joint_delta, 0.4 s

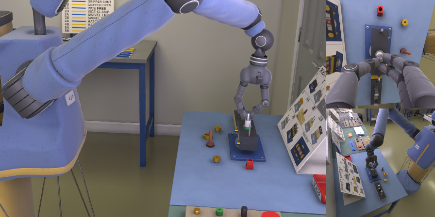R joints 127 12 -124 88 -73 42 -16, 796 -31 138, -11 -5 -99, -99 9 11, 0, tips 0 -12 176, 15 13 178, -15 4 175. Torso joints 506. Base. Camera 500 -1492 680, -1 94 -34, 100 1 1

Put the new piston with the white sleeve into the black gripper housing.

R496501501502502495503501t500506497i500491497m500500500 B500500500
